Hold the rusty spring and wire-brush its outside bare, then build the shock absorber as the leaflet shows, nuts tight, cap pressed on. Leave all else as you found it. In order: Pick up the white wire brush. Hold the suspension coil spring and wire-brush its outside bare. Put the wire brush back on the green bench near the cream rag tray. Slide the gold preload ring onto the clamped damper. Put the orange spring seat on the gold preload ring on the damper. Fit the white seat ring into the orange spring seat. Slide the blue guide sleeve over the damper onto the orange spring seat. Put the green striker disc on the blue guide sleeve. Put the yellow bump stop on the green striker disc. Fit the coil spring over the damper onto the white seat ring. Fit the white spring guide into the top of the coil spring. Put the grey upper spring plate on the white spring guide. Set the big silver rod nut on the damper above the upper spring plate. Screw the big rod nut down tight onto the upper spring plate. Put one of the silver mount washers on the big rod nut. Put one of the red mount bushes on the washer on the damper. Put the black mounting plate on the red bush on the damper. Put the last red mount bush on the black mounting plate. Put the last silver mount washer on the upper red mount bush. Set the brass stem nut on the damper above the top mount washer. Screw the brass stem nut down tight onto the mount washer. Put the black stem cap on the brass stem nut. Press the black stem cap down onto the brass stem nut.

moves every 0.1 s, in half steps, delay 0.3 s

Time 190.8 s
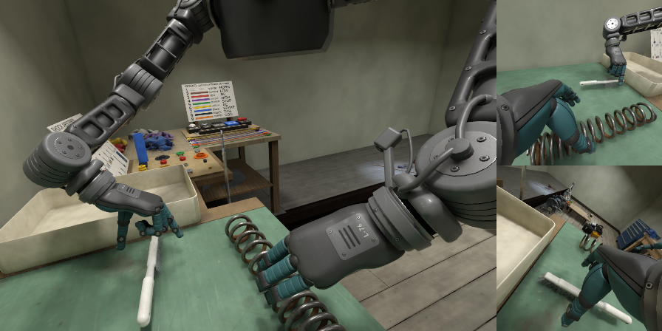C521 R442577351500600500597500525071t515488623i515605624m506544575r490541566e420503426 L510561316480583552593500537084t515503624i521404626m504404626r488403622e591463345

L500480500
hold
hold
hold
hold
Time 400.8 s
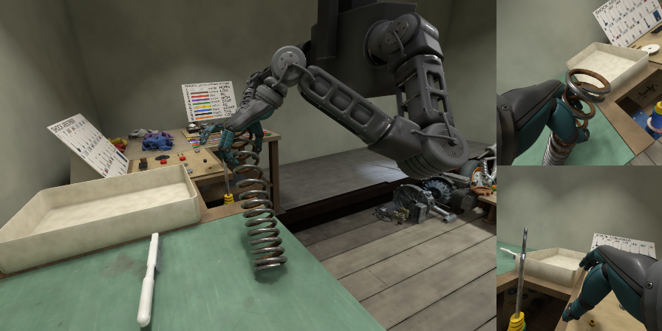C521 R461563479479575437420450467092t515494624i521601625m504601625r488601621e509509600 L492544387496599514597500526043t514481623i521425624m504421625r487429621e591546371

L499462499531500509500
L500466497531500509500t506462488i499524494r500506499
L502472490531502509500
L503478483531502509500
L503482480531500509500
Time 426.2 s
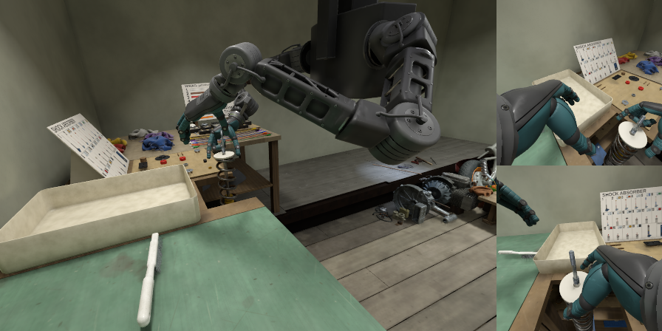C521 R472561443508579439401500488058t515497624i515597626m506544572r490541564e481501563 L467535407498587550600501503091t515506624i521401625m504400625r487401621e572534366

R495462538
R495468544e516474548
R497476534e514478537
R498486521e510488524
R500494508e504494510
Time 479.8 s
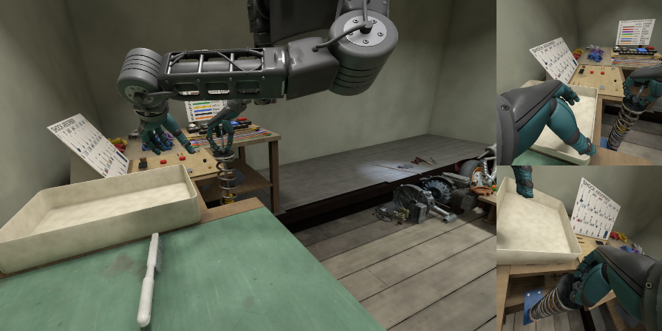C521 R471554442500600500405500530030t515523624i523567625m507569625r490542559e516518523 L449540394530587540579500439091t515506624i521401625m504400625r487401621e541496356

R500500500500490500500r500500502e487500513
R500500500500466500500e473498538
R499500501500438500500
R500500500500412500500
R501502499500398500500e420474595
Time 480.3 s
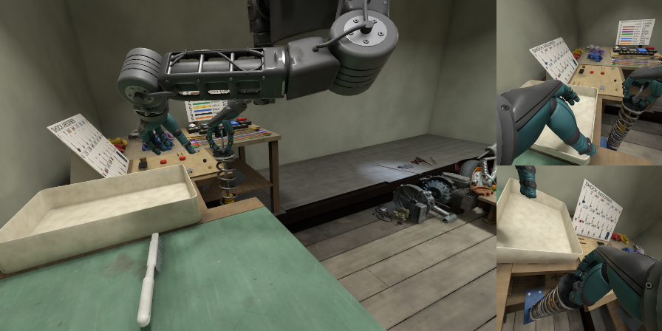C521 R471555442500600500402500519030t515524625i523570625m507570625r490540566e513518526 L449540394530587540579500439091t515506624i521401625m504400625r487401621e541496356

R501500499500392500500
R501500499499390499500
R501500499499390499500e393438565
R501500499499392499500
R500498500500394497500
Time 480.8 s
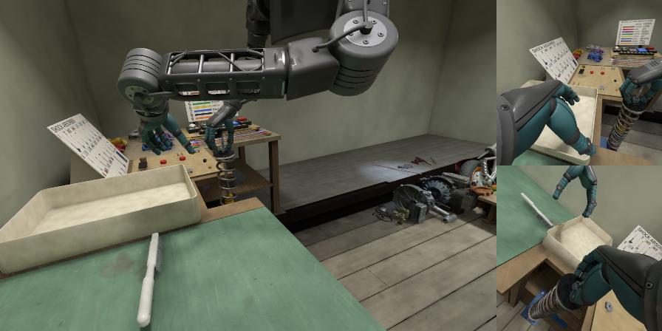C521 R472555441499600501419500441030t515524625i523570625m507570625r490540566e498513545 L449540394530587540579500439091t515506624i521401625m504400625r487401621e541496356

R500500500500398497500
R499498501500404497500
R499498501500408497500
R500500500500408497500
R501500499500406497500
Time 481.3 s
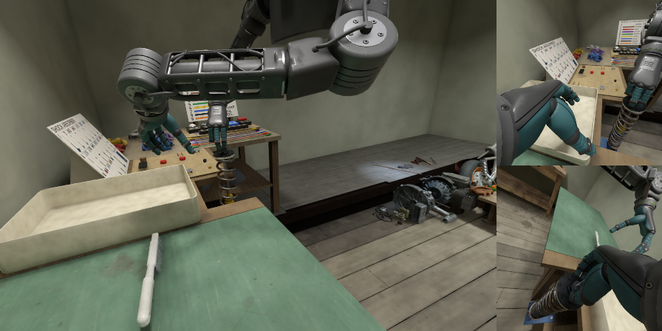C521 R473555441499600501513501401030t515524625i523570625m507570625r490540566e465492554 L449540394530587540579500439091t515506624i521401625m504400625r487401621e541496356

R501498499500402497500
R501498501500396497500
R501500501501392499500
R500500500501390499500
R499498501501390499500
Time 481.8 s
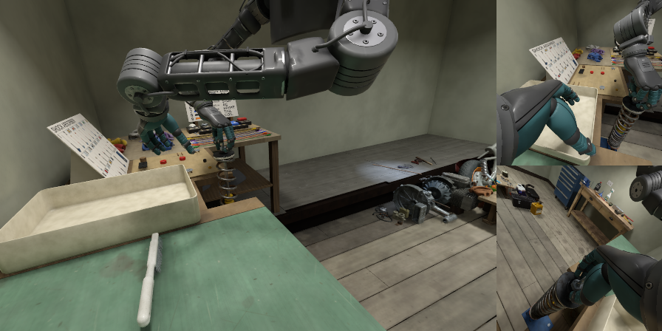C521 R473555442500600500586500449030t515524625i523570625m507570625r490540566e452485538 L449540394530587540579500439091t515506624i521401625m504400625r487401621e541496356

R497498503500390500500
R499500501501402501500e494480414
R499500501503422500500t500502500
R497498500503452500500t500506500i500497501m500496501
R500500500501480501500
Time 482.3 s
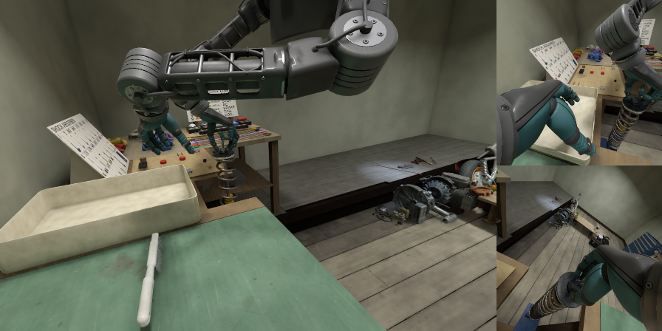C521 R473555442500600499590500544030t515524625i523570625m507570625r490540566e448482513 L449540394530587540579500439091t515506624i521401625m504400625r487401621e541496356

R500500500t500506500i500496500m500495500
Rt500505500i500494500m500494500
Rt500505500i500494500m500494500
Rt500500499i500495500m500494500
Ri500494499m500499499
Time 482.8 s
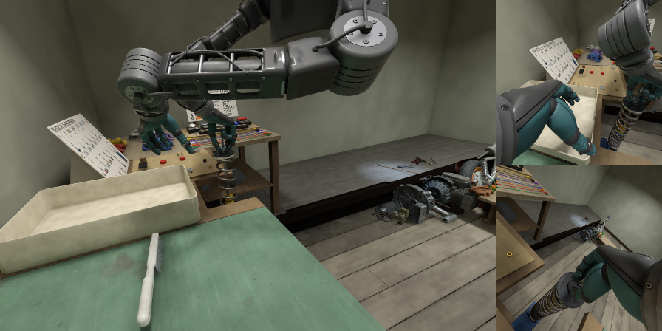C521 R472555442500600500578500562019t515531625i523565625m507564626r490540566e448480508 L449540394530587540579500439091t515506624i521401625m504400625r487401621e541496356

Ri500494500
hold
Rt500506499i500499499m499495499
Rt501513497i499497498m499491498r500500497
Rt501515496i499496497m499491497
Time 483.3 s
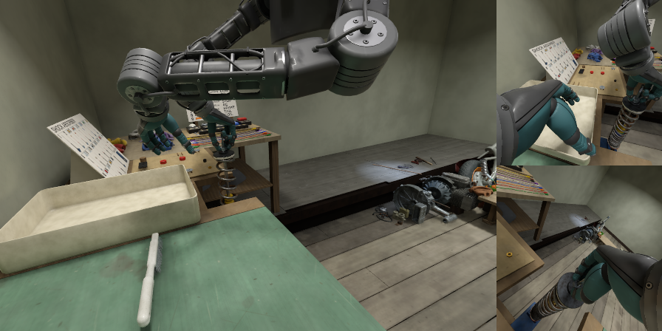C521 R472555443500600500578500562015t515530624i524558626m507562625r490540566e448480508 L449540394530587540579500439091t515506624i521401625m504400625r487401621e541496356

R501500499500516500500i499495498m500491496r500500497
R501500499500540500500i499495498r500500497
R503500497500568500500
R503500497500592500500r500500497e501514578
R503500497497604500500
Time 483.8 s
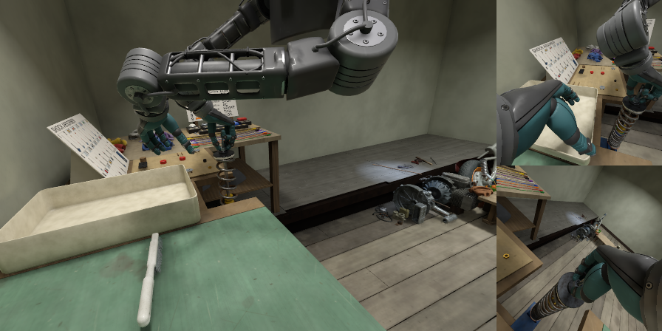C521 R472555443500600500586500551011t516533624i524558625m506560626r490540562e448481511 L449540394530587540579500439091t515506624i521401625m504400625r487401621e541496356

R503500494497608500500t499513496m499492497r500501497
R503502494500608500500
R501502493500608500500t498514496r500501497
R500502492499606501500t498516494i499494498m500491496r500501498
R500500492497602500500t499519494i499493498m500491496e552528576
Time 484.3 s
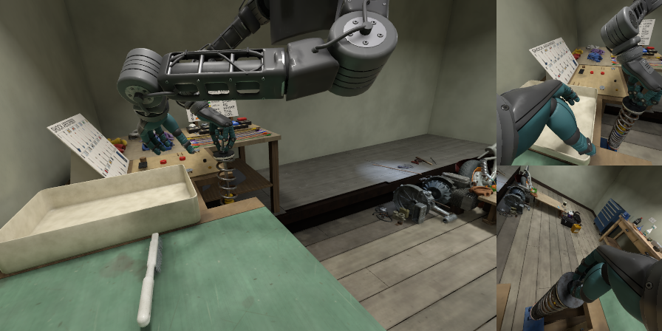C521 R473555442500600501592501460011t517532624i524558625m506560625r490541558e451485535 L449540395530587540579500439091t515506624i521401625m504400625r487401621e541497356

R499500493497598500500t499520493r500501499e577548564
R499502493499596501500r500501499
R496502493500596503500
R496502493500600503500e596562515
R496502493500602503500
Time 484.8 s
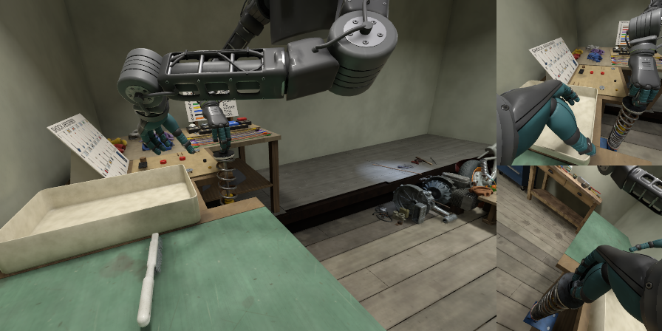C521 R473555442501600501521500402011t516531624i524556624m507559625r490543556e466493553 L450540394530587540579500439091t515506624i521401625m504400625r487401621e541496356

R494500494500606503500
R494500494500610503500
R493500496500610503500
R494500497501610504500e606546416
R494500500503610503500e586534402
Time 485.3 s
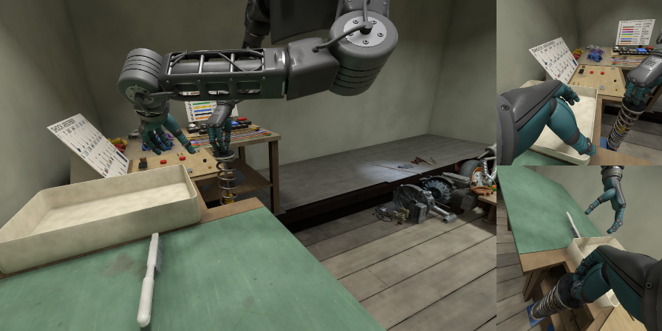C521 R472555442502600500432501427010t515531624i524555624m507559625r490543555e495510551 L450540394531587540579500439091t515506624i521401625m504400625r487401621e541496356

R494500500503608503500e566522396
R496500501503590503500
R497500500501568501500
R499500501503538500500
hold
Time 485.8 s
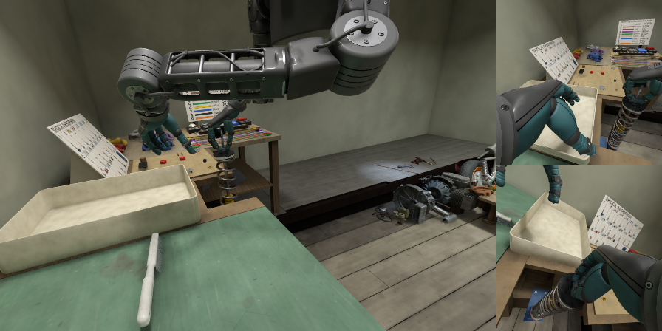C521 R472555442501600499400501507010t515532624i524555624m507559625r490543555e514517532 L450540394531587540579500439091t515506624i521401625m504400625r487401621e541496356

hold
hold
Rt500511497i499498499m500495498
R497498500t500499500i500499500m500499500
Rt500498500i500502500m500502500
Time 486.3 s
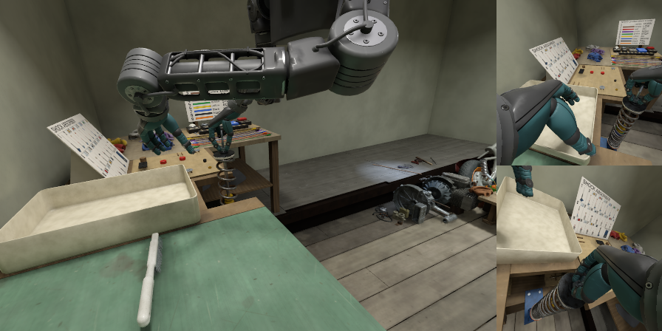C521 R472555442500600499405500530010t514532624i524555624m507560625r490543555e520518522 L450540394530587540579500439091t515506624i521401625m504400625r487401621e541496356

Rt500496500i500504500m500504500
Rt500493499i501513500m500511499r500499503
Rt501492500i500512501m500509500r500498506
Rt501496500i500509501r500497507
Rt501500500m500501500r500498506
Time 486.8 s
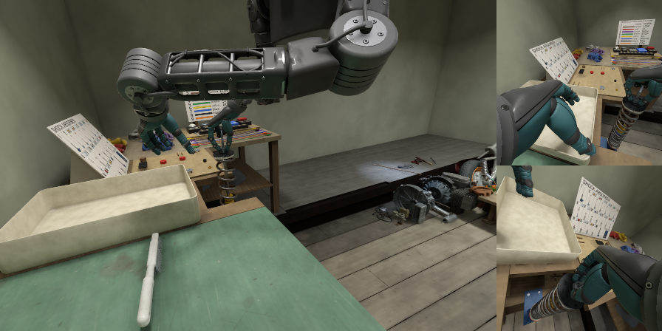C521 R471555442500600500405500530020t514527624i524560624m507564625r490543556e520518522 L449540394530587540579500439091t515506624i521401625m504400625r487401621e541496356

Rt500502500i500502500r500499505
Rr500500503
R500500500500488500500i500501500
R501500499500462500500
R500502500500434500500e453496572
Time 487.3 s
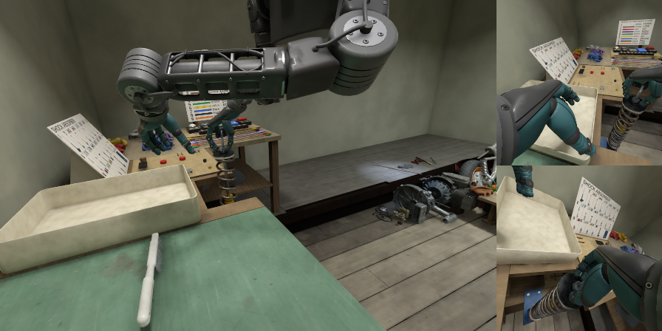C521 R471555442500600500405500530031t515523624i524569625m507570625r490540565e520518522 L449540394530587540579500439091t515506624i521401625m504400625r487401621e541496356

R500502500500408500500
R500502500500394500500
R501500499499390499500e403462595
R503500497499388499500
R501500499499388499500
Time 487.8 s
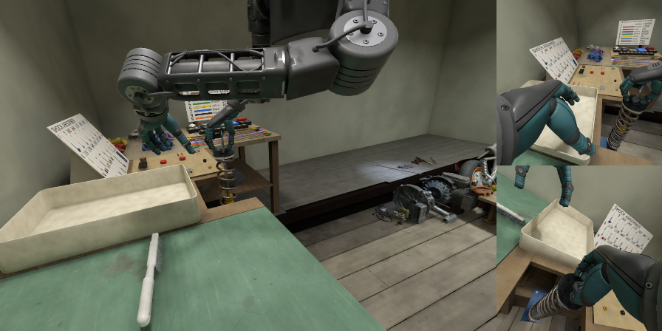C521 R471555441500600501406500465031t515524624i524570625m507570625r490540565e506515541 L449540394530587540579500439091t515506624i521401625m504400625r487401621e541496356

R503500500500390497500
R501498501500392497500
R499498501499396499500
R499500501499400499500
R501500501500402497500
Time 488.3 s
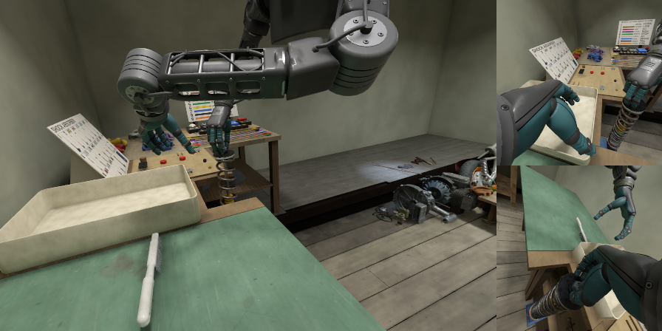C521 R473555441499600501482501402031t515524624i524570625m507570625r490540565e477500555 L449540394530587540579500439091t515506624i521401625m504400625r487401621e541496356

R500500500500404497500
R500498500500402497500
R501498501500398497500
R501500501501392499500
R501500501501388499500
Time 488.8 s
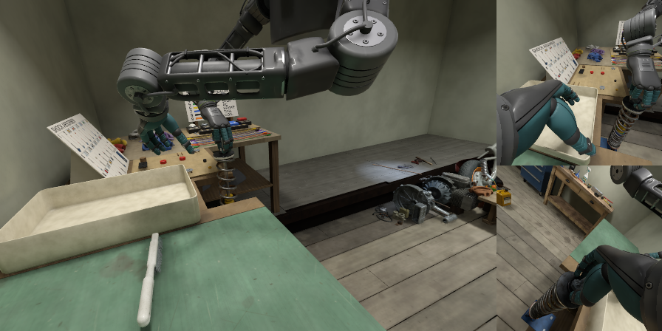C521 R473555442499600500567501426031t515524624i524570625m507570625r490540566e457488545 L449540394530587540579500439091t515506624i521401625m504400625r487401621e541496356

R500498500501388499500
R499498501501388499500
R499498501503390500500
R499500501503404500500
R499500501503426500500t500503500i500497500m500497500e496480439
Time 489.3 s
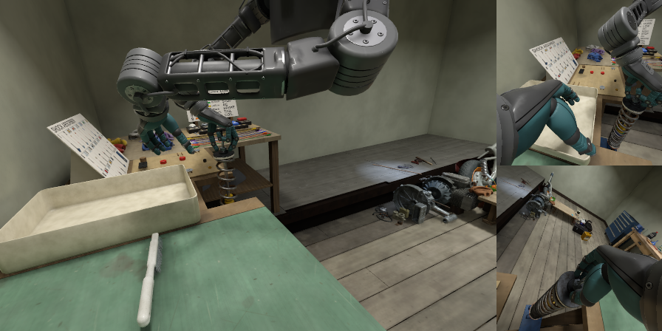C521 R473555442500600499598500518031t515524624i524570625m507570625r490540566e450485520 L449540394530587540579500439091t515506624i521401625m504400625r487401621e541496356

R499500501501456501500t500505500i500496500m500495500
Ri500496500
Rt500504500i500495500m500495500
Rt500504500i500495500m500495500
Rt500504500i500495500m500495500
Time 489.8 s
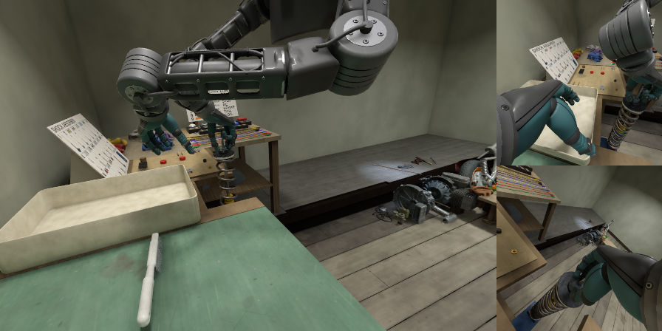C521 R472555443500600500573500568023t515528624i524566625m507566625r490540566e449481507 L449540394530587540579500439091t515506624i521401625m504400625r487401621e541496356

Rt500504500i500495500m499500500
Rt500499500i500495500
Ri500495500
Rt500501500i500498500m500499500
Rt500508498i499498499m500497499
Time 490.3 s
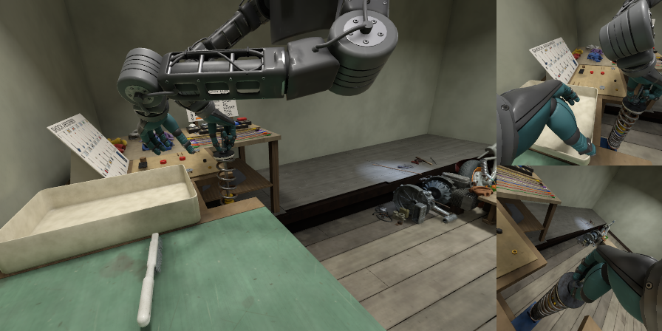C521 R472555443500600500574500568015t515531625i524559626m506563626r490540566e449481507 L449540394530587540579500439091t515506624i521401625m504400625r487401621e541496356

Rt501511497i499497498m500495498r500500497
Rt501511497i499496498m500495498
R501500499500520500500t501512497i499495498m500493497r500500497
R501500499500546500500t501513496i499494498m500492497r500500497
R504500499500574500500
R504500496500598500500r500500497
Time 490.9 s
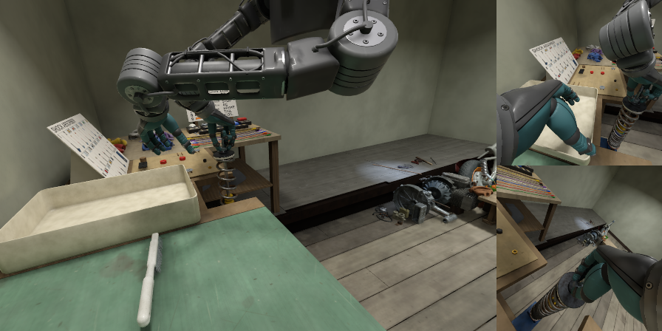C521 R472555443500600500577500564013t515532624i524558625m506563625r490540563e449482508 L449540394530587540579500439091t515506624i521401625m504400625r487401621e541496356

R504500496497608500500t502515495i498493497m499491496r500501497e507516596
R503500494497610500500t502517494i498492497m499490495
R501500493499612501500t502519493m499489495r500501498
R500500492499612501500r500501498
R500500492499608501500i498492497m500490496
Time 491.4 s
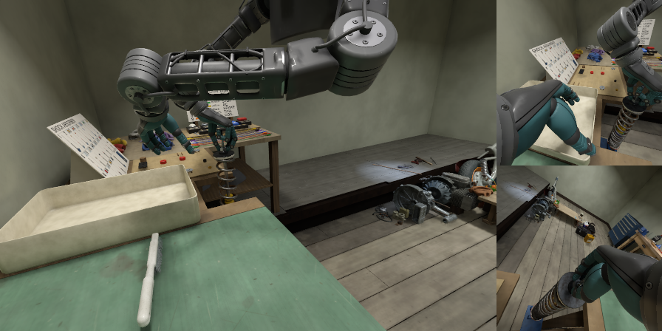C521 R473555443500600501598500481013t515532624i524557625m506563625r490541558e451486529 L449540395530587540579500439091t515506624i521401625m504400625r487401621e541496356

R499500490499602501500r500501499e547522574
R497500491499600501500e562534563
R496500493497598503500e569540550
R496500493497598503500e577546533
R496500493500602503500e593558515
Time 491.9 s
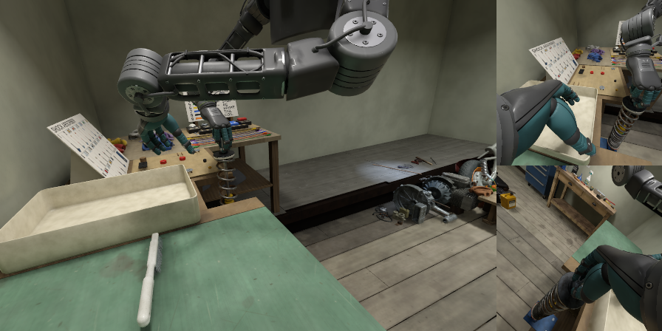C521 R473555442501600501538501408013t515531624i524557625m506562625r490542556e463491551 L450540395530587540579500439091t515506624i521401625m504400625r487401621e541496356

R493500493500606503500e609568494
R492500494500608503500
R492500497501610504500t502521493i499496498r500501499
R490500498503612503500
R492500500503614503500e607544412
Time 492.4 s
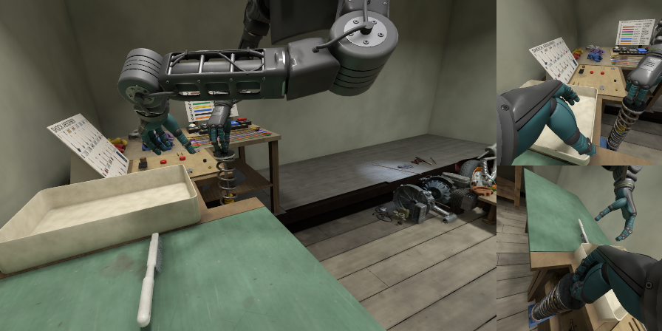C521 R473555441501600499447500415012t515531624i524555624m506562625r490542556e489507554 L450540394531587540579500439091t515506624i521401625m504400625r487401621e541497356

R491500503503614503500i498494498e583532402
R493498504503606503500e563520399
R496498504503588500500e550512411
R499498504503564500500
R499498504503532500500
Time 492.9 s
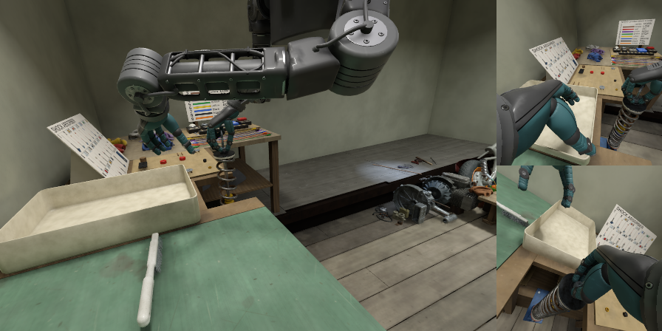C521 R472555441500600499400500501011t515531624i523554624m507562625r490543555e514517531 L450540394531587540579500439091t515506624i521401625m504400625r487401621e541496356

hold
hold
R500500503501500501500
Rt500513496i500497499m500493497
Rt500503499i500499499m500498499
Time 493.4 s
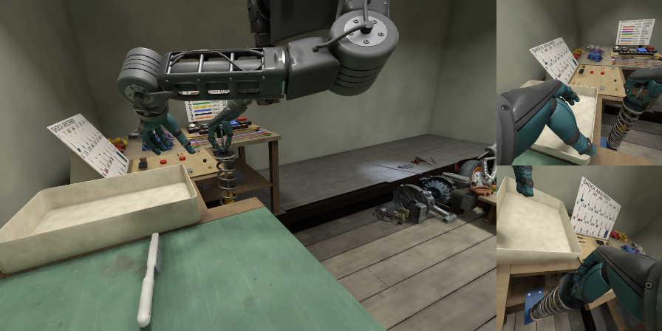C521 R471555442500600499405500530011t516532624i523554624m506563625r490543555e519518522 L450540394530587540579500439091t515506624i521401625m504400625r487401621e541496356

Rt500498500i500502500m500502500
Rt500496500i500504500m500504500
R500498503t500494500i500509501m500508500r500499501
Rt499492500i500513501m500506500r500499505
Rt499495500r500497506
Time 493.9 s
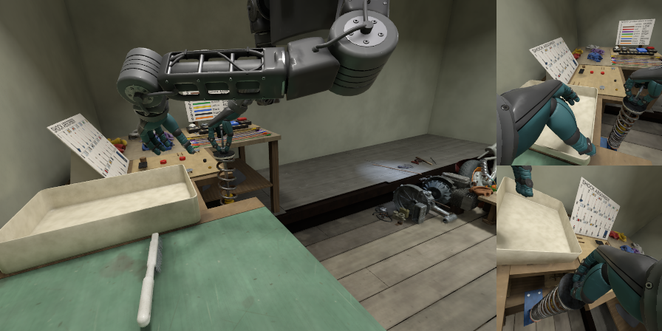C521 R471555442499600500405500531016t516529624i523556624m507564625r490543555e519518522 L449540394530587540579500439091t515506624i521401625m504400625r487401621e541496356

Rt500498500i501506501r500497507
Rt500501500r500499505
Rr500500504
R499500499500492500500
R499500499500470500500r500500502
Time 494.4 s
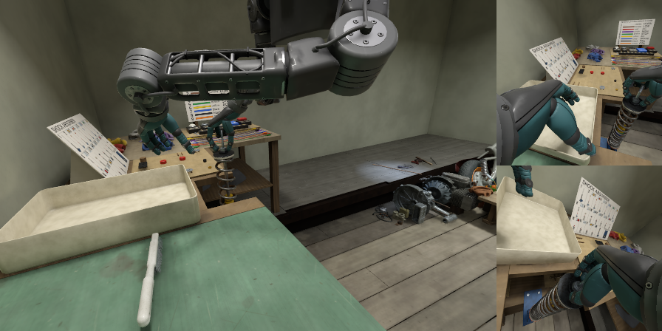C521 R471555442500600500405500531031t515523624i523569625m507570625r490540562e519518522 L449540394530587540579500439091t515506624i521401625m504400625r487401621e541496356

R500502500500442500500i500501500
R500502500501414499500e438488588
R501500499500396497500
R500500497499388499500e403464598
R501500499499388499500
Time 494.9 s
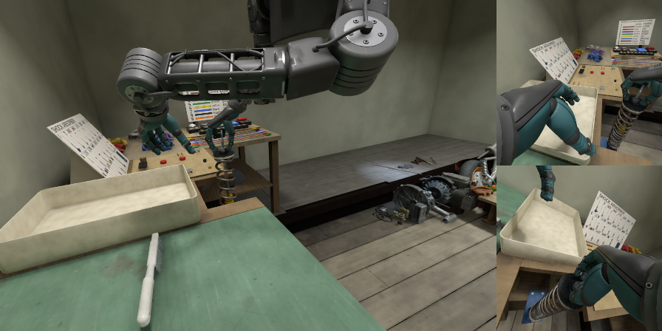C521 R471555442500600501400500490031t515524624i524570626m507570625r490540566e512517534 L450540394530587540579500439091t515506624i521401625m504400625r487401621e541496356

R501500499499388499500
R503500500499388499500e379434548
R501498501499392499500
R499498501500396497500
R500500500500402497500
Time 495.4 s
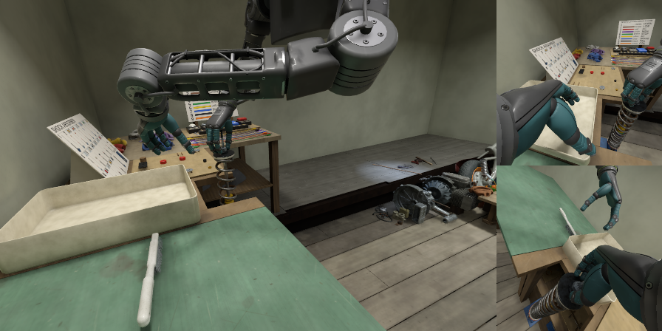C521 R472555441499600501459500409031t515524624i524570626m507570625r490540566e483504554 L450540394530587540579500439091t515506624i521401625m504400625r487401621e541496356

R500500500500406497500
R499500501500404497500
R500498500500402497500
R500498500500400497500
R501498501500394497500
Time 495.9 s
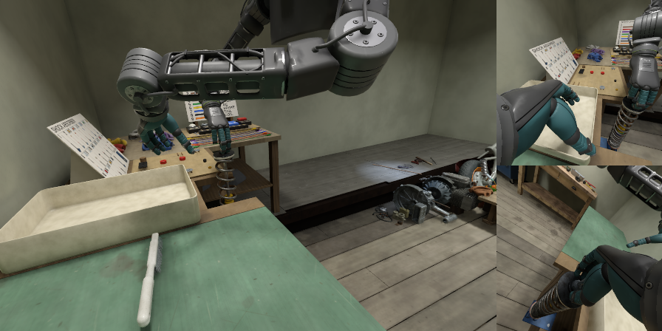C521 R473556442499600501548501412031t515524624i524570626m507570625r490540566e459489549 L449540394530587540579500439091t515506624i521401625m504400625r487401621e541496356

R501498501501388499500
R500498500501386499500
R500500500501388499500
R499500501501388499500
R497498503501394501500
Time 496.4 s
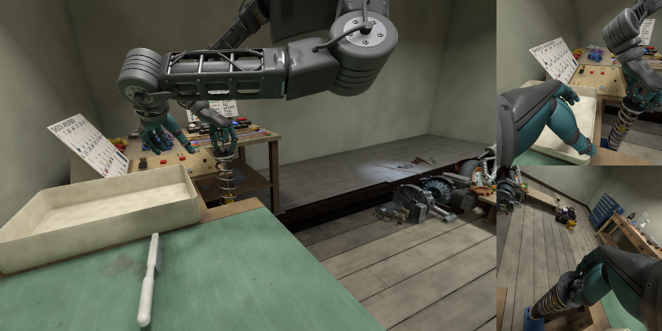C521 R473555442500600499600500492031t515524624i524570626m507570625r490540566e451486526 L449540394530587540579500439091t515506624i521401625m504400625r487401621e541496356

R496498501501414501500
R499500501503440500500t500505500i500494500m500495500
R500500500501470501500
R500500500t500505500i500494500m500495500
Rt500504500i500494500m500495500
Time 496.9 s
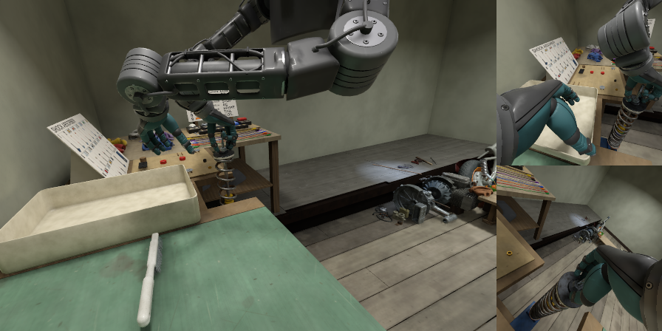C521 R472555443500600499575500567031t515524624i524570626m507570625r490540566e449482509 L449540394530587540579500439091t515506624i521401625m504400625r487401621e541496356

Rt500504500i500494500m500495500
Rt500504500i500494500m500495500
Rt500499500i500494500m500499500
Ri500494500
Ri500493499
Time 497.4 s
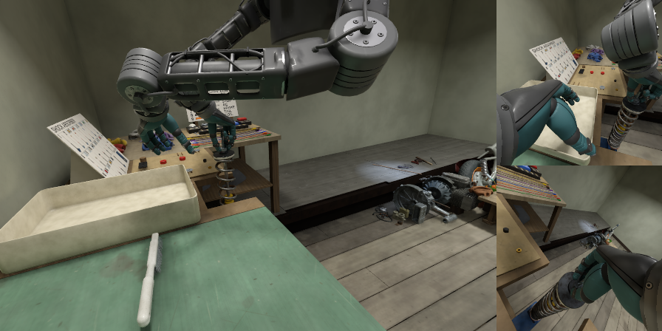C521 R472555443500600500569500572016t515530625i524559626m507563626r490540566e450482506 L449540394530587540579500439091t515506624i521401625m504400625r487401621e541496356

Rt500509498i499496498m499495498
Rt501516496i498493497m499492497r500500497
Rt502523493i497491496m499489496
R500500497500510500500t502521493m500489495r500500497
R501502499500534500500t501520493i497490496m500488495r500500497e497502520
